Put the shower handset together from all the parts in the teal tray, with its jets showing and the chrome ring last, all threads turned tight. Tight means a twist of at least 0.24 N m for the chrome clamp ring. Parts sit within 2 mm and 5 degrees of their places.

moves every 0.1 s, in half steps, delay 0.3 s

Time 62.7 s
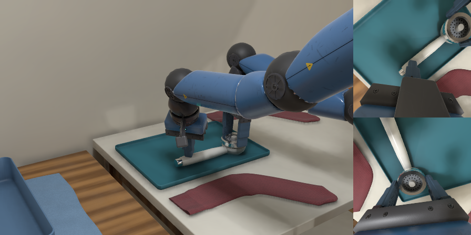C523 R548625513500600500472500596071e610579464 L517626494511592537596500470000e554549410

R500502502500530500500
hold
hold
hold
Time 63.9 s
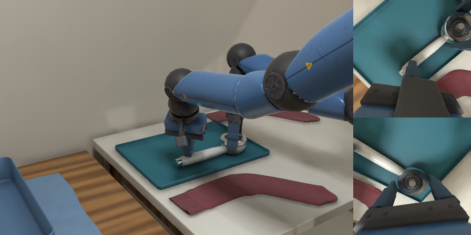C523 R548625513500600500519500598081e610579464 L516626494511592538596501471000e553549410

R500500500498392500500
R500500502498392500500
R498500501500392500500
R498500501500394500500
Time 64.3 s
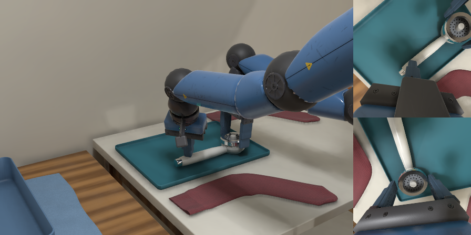C523 R548626513500600501445500584081e610579464 L516626494511592538596501471000e553549410

R500500500500394500500
R500500500500392500500
R500500500500392500500
R498502501500394500500
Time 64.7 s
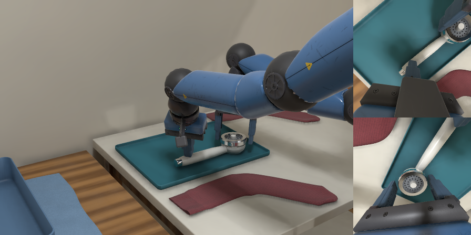C523 R548625513500600500402500517081e609579464 L516626494511592538596501471000e553549410

R498502501500394500500
R500500500500392500500
R500500500500392500500
R500500500500392500500
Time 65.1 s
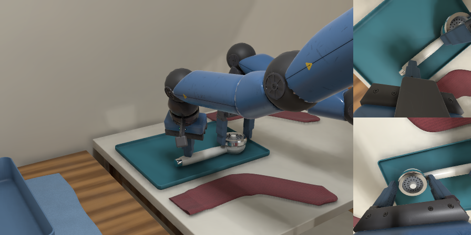C523 R548626513500600500420500441081e610579464 L516626494511592538596501470000e553549410

R498500501500392500500
R498500501500392498500
R500502502500394498500
R500502500500394500500
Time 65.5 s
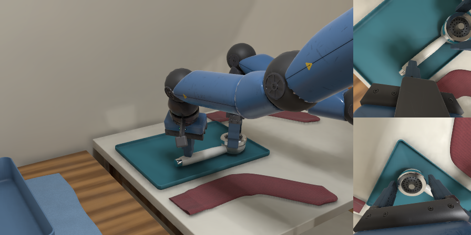C523 R548625513500600500488500401081e610579464 L516626494511592538596501471000e553549410

R500500500500392500500
R500500500500392500500
R498500501500394500500
R498500501500392500500
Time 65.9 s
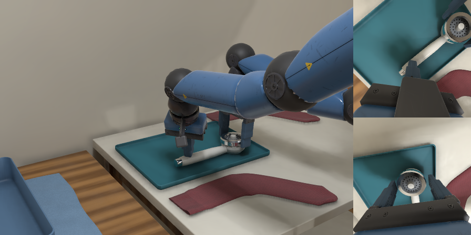C523 R548626513500600500564500423081e609579464 L516626494511592538596501471000e553549410

R500500502500392500500
R500500500500398500500
R500500500500418500500
R498502500500442500500
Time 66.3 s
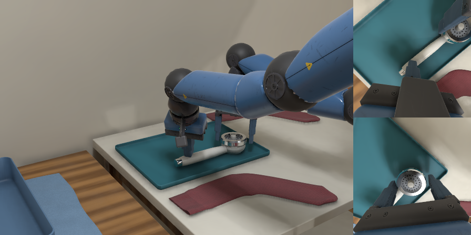C523 R548625513500600500600500494081e609579464 L516626494511592538596501471000e553549410

R500502502500470500500
R500500502
hold
R498500500500502500486
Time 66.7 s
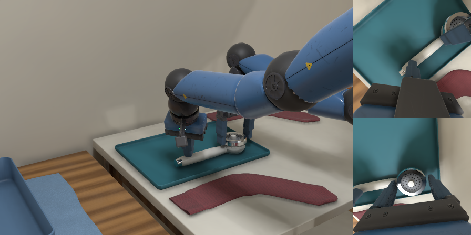C523 R548625513500600500584500554081e610579464 L516626494511592538596501471000e553549410

hold
hold
hold
hold
hold
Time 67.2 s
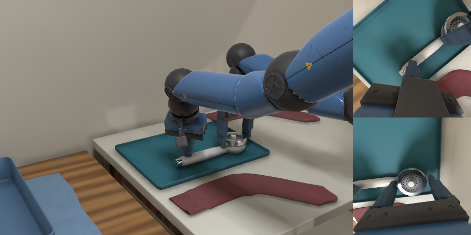C523 R548625513500600500582500557081e610579464 L516626494511592538596501471000e553549410

hold
R500502502500500500495
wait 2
R500502502498524500500
R500502502498552500500
R500502502500578500500
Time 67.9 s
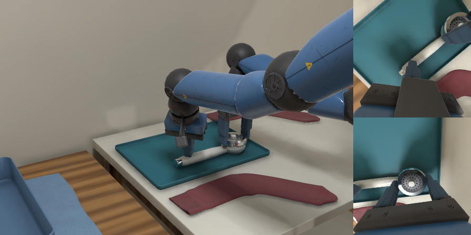C523 R548625513500600500582500557071e610579464 L516626494511592538596501471000e553549410

R500500502500598500500
R500500502500608502500
R501500504500610502500
R501500504502610500500
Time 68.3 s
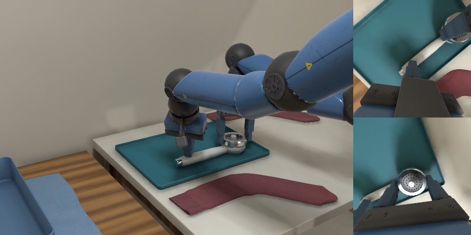C523 R548626513501600500599499516071e609579464 L516626494511592538596501470000e553549410

R501500504502608500500
R503500505500608500500
R503498505500610498500
R503498505500610498500
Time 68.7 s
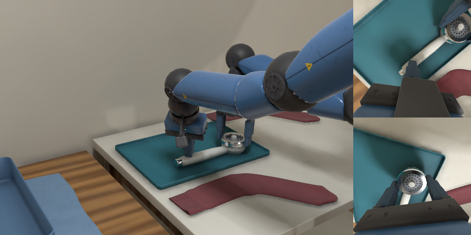C523 R548626513500600500579500439071e609579464 L516626494511592538595500470000e554549410

R503500505500610498500
R503500503500610498500
R503500503500608498500
R501500502500608500500
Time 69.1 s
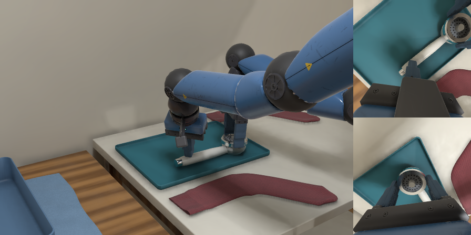C523 R547626513500600500510500401071e609579464 L516626494511592538595500470000e554549410

R501500502500610500500
R502500500500610500500
R502500500498610500500
R500500500498610501500
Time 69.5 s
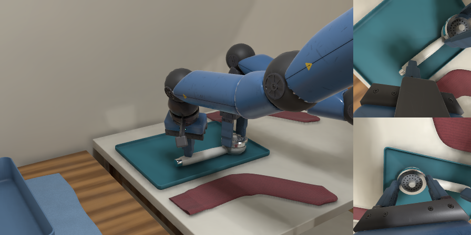C523 R548626513500600500435500424071e609579464 L516626494511592538596500470000e553549410

R500500502500608502500
R498500501500608502500
R498500501500608502500
R498498501501608502500
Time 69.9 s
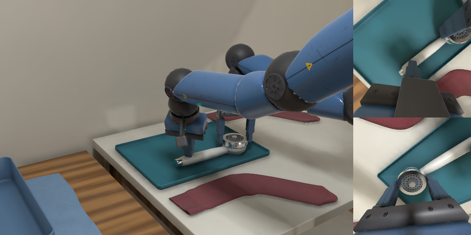C523 R548626513501600500400501497071e609579464 L516626494511592538596500470000e554549410

R496500501501608502500
R496500501501606502500
R496500501500606502500
R496500499500608500500
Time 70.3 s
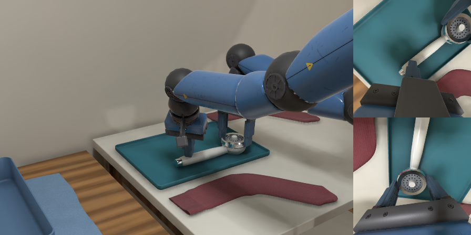C523 R548626513501600500429500571071e609579464 L516626494511592537596500471000e554549410

R496502499500604500500
R498502501500582500500
R498500501500556500510
R498500501502530500509
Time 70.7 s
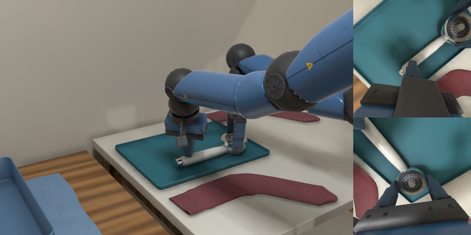C523 R548626513501600500502500600071e609579464 L516626494511592538596500471000e554549410

hold
hold
R498500500500500500500
hold
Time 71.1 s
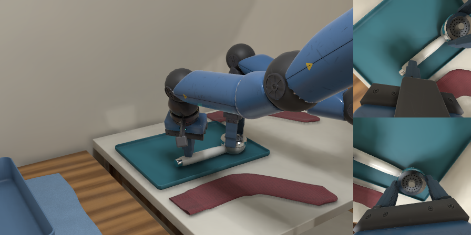C523 R548626513500600500537500593071e609579464 L516626494511592538596500471000e553549410

R500502500500496500500
R500502500500476500500
R500500502500452500500
R498500501500430500500
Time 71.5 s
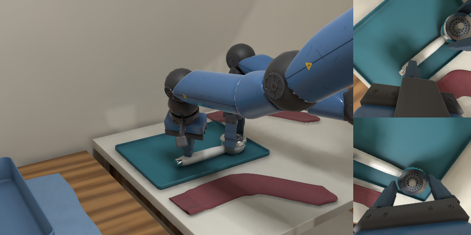C523 R548626513500600500537500593080e609579464 L516626494511592538596501471000e553549410

R498500501500416500500
R500500500500410500500
R500500500500408500500
R500502500500408500500
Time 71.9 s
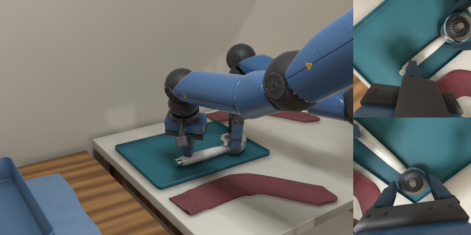C523 R548626513500600500497500600080e610579464 L516626494511592538596501471000e553549410

R498502501500408500500
R498500501500410500500
R500500500500412500500
R500500500500426498500
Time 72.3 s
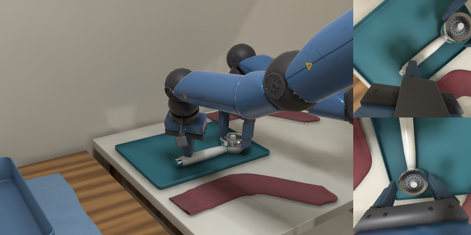C523 R548626513500600500433500575080e610579464 L516626494511592538596501471000e553549410

R500500502500448498500
R498500501500472500500
hold
hold
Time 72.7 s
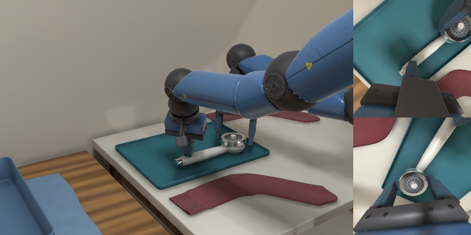C523 R548626513500600500403500524080e610579464 L516626494511592538596501471000e553549410

R500502500500500500487
hold
hold
hold
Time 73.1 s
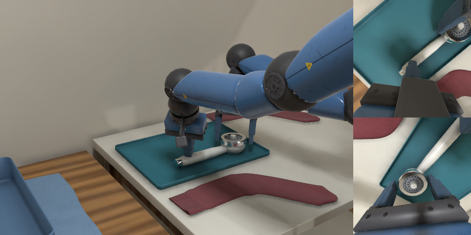C523 R548626513500600500401500516080e610579464 L516626494511592538596501471000e553549410

hold
hold
R500500502498504500495
R500500502498526500500
R500500502500550500500
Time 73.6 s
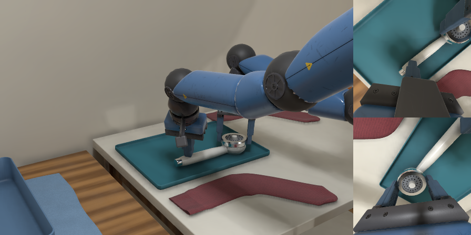C523 R548626513500600500401500516071e610579464 L516626494511592538596501471000e553549410

R500500502500574500500
R500500502500590500500
R500500502500578500500
R500500502502558500500
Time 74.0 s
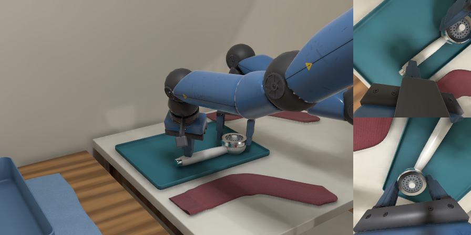C523 R548626513500600500409500541071e609579464 L516626494511592538596501470000e553549410

R500500502502546500500
R500500502500540500500
R500500502500536500500
R500500502500536500500
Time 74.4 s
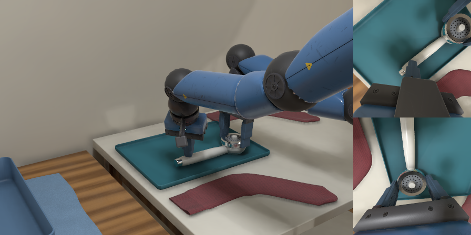C523 R548626513500600500442500582071e609579464 L516626494511592538596501470000e553549410

R500500502500538500500
R500500502500538500500
R500500502502538500500
R500500502502536500500
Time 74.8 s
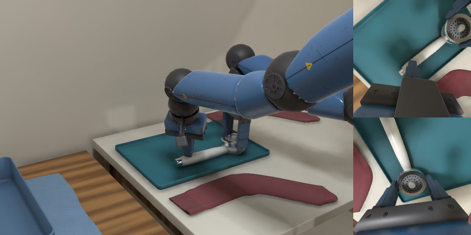C523 R548626513501600500466500594071e609579464 L516626494511592538596501470000e553549410

R495500503501526502500
hold
hold
R500500502500500500500
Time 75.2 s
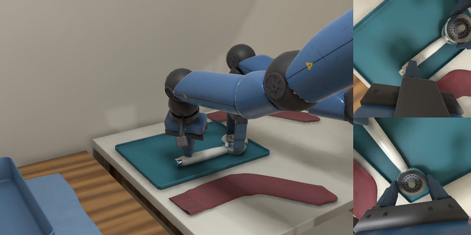C523 R548626513501600500490500599072e610579464 L516626494511592538596501470000e553549410

hold
hold
hold
R500502500500500500515
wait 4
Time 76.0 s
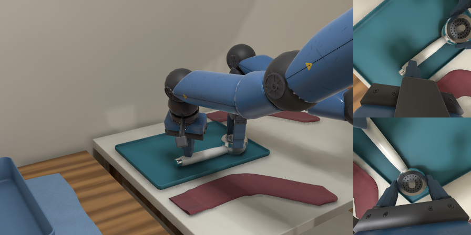C523 R548626513500600499492501600071e610579464 L516626494511592538596501471000e553549410

R498500501
L503508497
R498492501 L503502497
R497480503502502500500 L502490499
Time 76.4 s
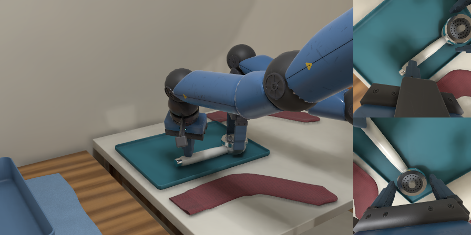C523 R548626513500600499492501600086e610579464 L516626494511592538596501471000e553549410

R497464503503504503500 L502468500
R500448502503502505500 L502448500
R503432497506500508500 L503434495
R508424494511500513500 L507424487
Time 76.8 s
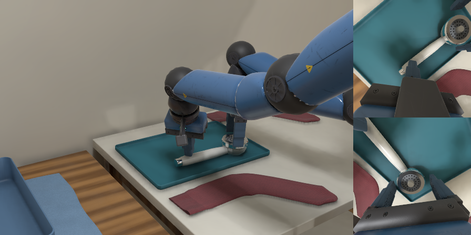C523 R548623513500600500493500600086e609579464 L516625494511592537596500471000e554550409

R518434486513500516500 L515432473
R531448477513500516500 L522448462
R533464473509500513500 L524464461
R529476476 L521476466
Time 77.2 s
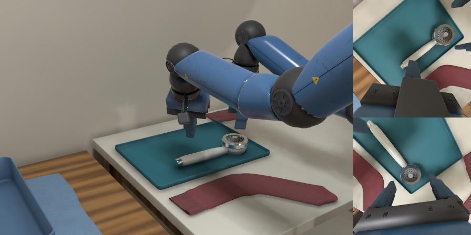C523 R549608513492599507494493600086e611579463 L518610492511592537596500471000e556554406

R517488488501500502500 L511488480
hold
R500500500
hold
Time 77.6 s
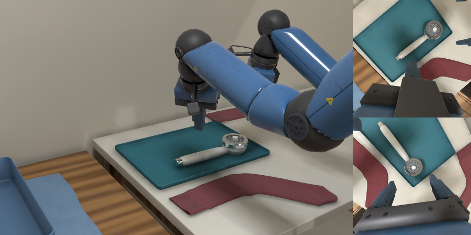C523 R555601507484598512494487599086e619579456 L522603484511592538596500471000e561561399

R500500500 L502498500500500500540
L502498499500500500540
L500500498500500500540
L500500500500500500540
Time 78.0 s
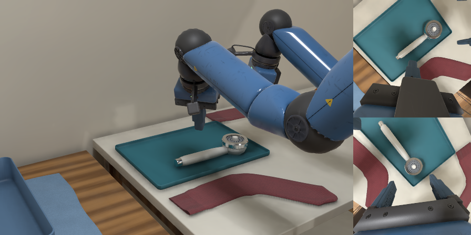C523 R555601507484598512494487599086e620579455 L522603484512592537596500471000e561562398

L500500500500500500540
L500500500500500500538
hold
hold
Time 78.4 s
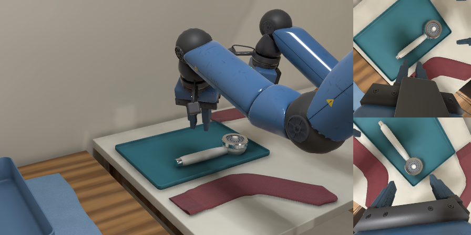C523 R555601507484598513494486599086e620579455 L522602484511592537596500471029e561562398

hold
hold
hold
hold
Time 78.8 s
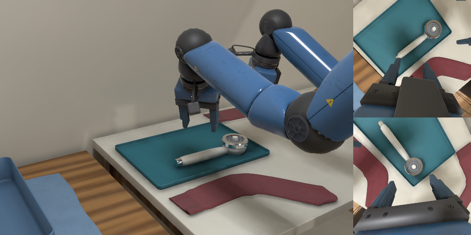C523 R555601507484598512494486599086e620579455 L522603484511592537596500471060e561562398

hold
hold
hold
hold
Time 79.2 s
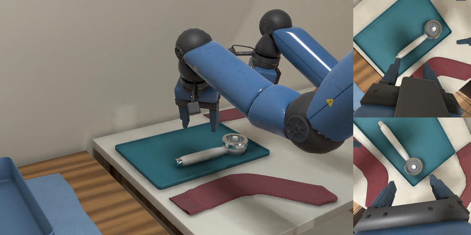C523 R555601507484598512494486599086e620579455 L522603484511592537596500471060e561562398

hold
hold
hold
hold
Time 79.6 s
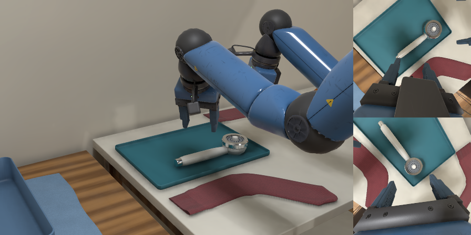C523 R555601507484598512494486599086e620579455 L522603484511592537596500471060e561562398

done
